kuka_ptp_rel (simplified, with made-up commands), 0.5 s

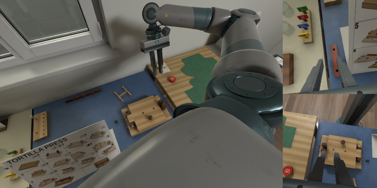R joints 69 70 -70 117 -74 106 63, 396 -389 350, -41 10 -91, 25 97 -1, 23. L joints 53 82 -108 125 15 -42 67, 392 445 98, 42 -3 -91, -24 -97 -7, 37. Torso joints 846. Base. Head -39 57. Camera 108 -44 818, 42 -34 -84, -63 -78 0

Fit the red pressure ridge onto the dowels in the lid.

L: PTP_REL {A1 -4.83, A2 -1.58, A3 0.90, A4 -3.88, A5 -8.65, A6 5.61, A7 7.59}
